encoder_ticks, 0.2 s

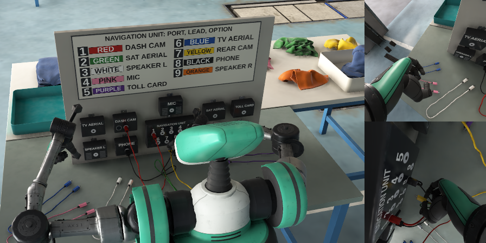R joints 98 31 -96 86 -94 57 -19, 616 8 85, 34 81 -47, 0 -50 -86, 2, tips 18 34 106, 19 57 108, 6 46 62, -10 44 55, -22 42 50. L joints 137 92 -104 117 -99 89 -98, 459 397 247, 11 -41 -91, -61 -74 26, 12, tips 17 -28 107, 17 -66 108, 6 -44 75, -10 -40 66, -22 -39 59. Torso joints 205. Base. Camera -828 367 1272, 79 -23 -57, -25 -97 3
3158,2396,961,3023,984,2696,1834,2,18,34,106,19,57,108,6,46,62,-10,44,55,-22,42,50,3602,3100,869,3376,924,3064,937,12,17,-28,107,17,-66,108,6,-44,75,-10,-40,66,-22,-39,59,205,0,0,2048

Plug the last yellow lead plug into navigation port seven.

3158,2396,961,3023,984,2696,1834,0,18,43,101,21,47,102,6,45,63,-11,43,56,-22,42,50,3602,3100,869,3376,924,3064,937,12,17,-28,106,17,-67,107,6,-43,75,-10,-41,66,-21,-39,59,205,0,0,2048
